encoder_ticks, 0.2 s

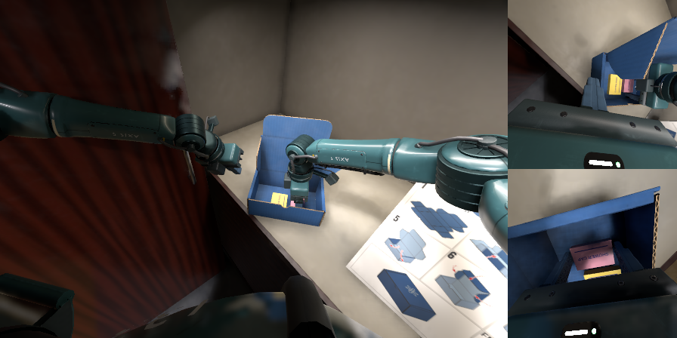R joints 87 6 -115 64 -85 72 -31, 527 -46 18, 0 -12 -99, -100 1 0, 76. L joints 104 48 -119 109 -107 41 -113, 523 152 129, 45 -31 -84, -14 -95 27, 0. Torso joints 490. Base. Head 12 42. Camera 111 17 524, 72 15 -67, 20 -98 0
3041,2111,742,2774,1080,2872,1695,76,3227,2590,695,3293,827,2512,759,0,490,0,0,2048,2179,2530

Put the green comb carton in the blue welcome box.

3060,2120,749,2795,1087,2885,1702,84,3227,2591,695,3294,826,2512,760,0,490,0,0,2048,2179,2530
